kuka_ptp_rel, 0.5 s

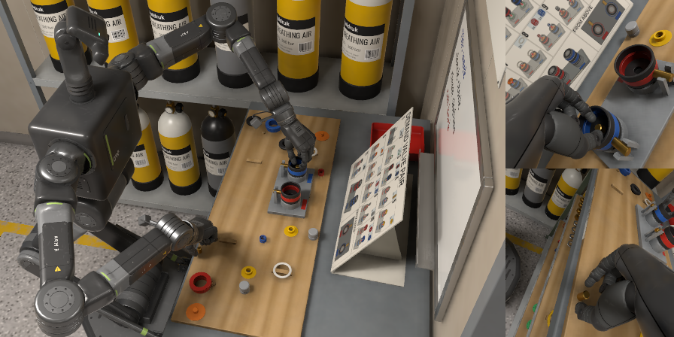R joints 69 66 -82 129 85 -50 -19, 326 -149 856, 0 0 -100, 21 98 0, 13, tips 15 27 124, 15 67 126, 6 44 74, -10 40 66, -21 39 59. L joints 110 45 -121 99 79 -35 32, 549 177 905, 0 0 -100, -87 50 0, 4, tips 15 -32 124, 16 -60 124, 6 -44 72, -10 -40 63, -22 -40 57. Torso joints 268. Base. Camera 735 -979 2049, -19 68 -70, 97 23 -5

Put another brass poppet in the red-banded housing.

R: PTP_REL {A1 -0.01, A2 0.10, A3 0.01, A4 0.06, A5 0.03, A6 0.01, A7 -0.04}
R: GRIP(4.4)
R: SET_thumb({thumb_x 0.1, thumb_y 4.6, thumb_z 0.0})
R: SET_index({index_x 0.4, index_y -6.5, index_z 0.4})
L: GRIP(7.9)
L: SET_thumb({thumb_x -0.9, thumb_y 1.0, thumb_z -0.2})
L: SET_index({index_x -0.5, index_y -1.0, index_z 1.0})
